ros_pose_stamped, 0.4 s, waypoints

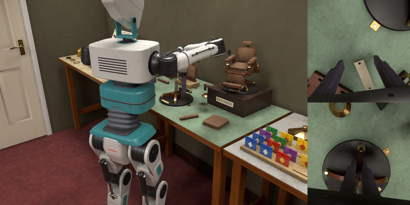R 479 -131 70, 1 -1 -100, -94 -35 0, 13. L 537 128 59, 0 0 -100, -93 -36 0, 76. Base. Camera -1134 -848 753, 79 46 -40, 49 -87 -4
right_pose: {position: {x: 0.4792, y: -0.1307, z: 0.0698}, orientation: {x: 0.821, y: -0.571, z: 0.008, w: 0.003}}
right_gripper: {position: 0.0132}
left_pose: {position: {x: 0.5368, y: 0.1276, z: 0.0585}, orientation: {x: -0.824, y: 0.567, z: -0.001, w: 0.001}}
left_gripper: {position: 0.0757}
base: {forward: 0.0000, left: 0.0000, turn_left: 0.000}

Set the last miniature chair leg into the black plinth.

right_pose: {position: {x: 0.4795, y: -0.1309, z: 0.0647}, orientation: {x: 0.821, y: -0.571, z: 0.008, w: 0.004}}
right_gripper: {position: 0.0002}
left_pose: {position: {x: 0.5371, y: 0.1276, z: 0.0582}, orientation: {x: -0.824, y: 0.567, z: -0.001, w: 0.001}}
